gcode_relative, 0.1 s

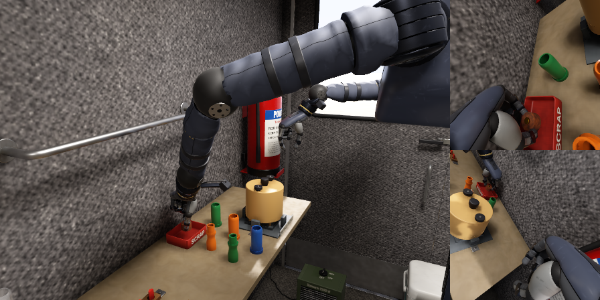R 484 -261 978, 1 0 -100, 80 60 0, 19, tips 15 23 124, 15 70 125, 6 43 74, -9 40 66, -21 39 60. L 616 194 815, 13 12 -98, -70 71 -1, 16, tips 17 -25 124, 15 -67 125, 6 -45 63, -10 -43 56, -22 -42 51. Base. Camera -20 852 1305, 57 -78 -27, -81 -58 -2

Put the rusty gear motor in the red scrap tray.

T1 G91 G1 X0.0 Y0.0 Z0.0 A0.0 B0.0 C0.0 S18.6
T2 G91 G1 X-0.2 Y-0.5 Z-7.8 A0.0 B0.0 C0.0 S0.9
